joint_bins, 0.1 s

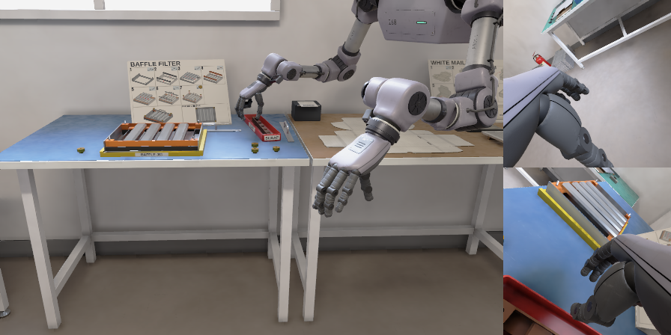R joints -16 37 116 19 -62 28, 418 -425 858, 0 0 -100, 99 -16 0, 43, tips 15 18 124, 23 75 126, 5 76 126, -11 40 66, -27 38 59. L joints 22 22 84 23 -70 -2, 593 424 885, 0 0 -100, -100 0 0, 96, tips 15 12 123, 26 -105 124, 5 -106 125, -16 -106 122, -40 -102 103. Torso joints 480. Base. Camera 1069 1026 1225, -39 -86 -34, -91 41 1

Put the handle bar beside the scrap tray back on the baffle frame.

128 127 128 127 128 128 114 128 128 128 128 128 128 128 128 128 128 128 128 128 128 128 128 129 128 129 128 128 255 128 128 128 128 128 128 128 128 128 128 128 128 128 128 128 128 109 136 123
